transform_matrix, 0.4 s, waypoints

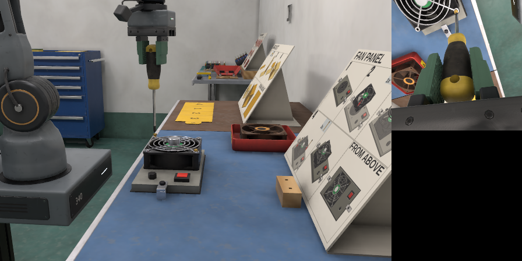R 334 57 241, 0 0 -100, -98 22 0, 31. Base. Camera 503 -768 288, -8 97 -25, 100 9 1
matrix: -0.218 -0.976 0.004 0.334 -0.976 0.218 0.001 0.057 -0.002 -0.004 -1.000 0.241; gripper: 0.031
base: 0.000 0.000 0.000

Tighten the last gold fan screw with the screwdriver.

matrix: 0.456 -0.890 -0.001 0.335 -0.890 -0.456 0.002 0.056 -0.003 0.000 -1.000 0.240; gripper: 0.022
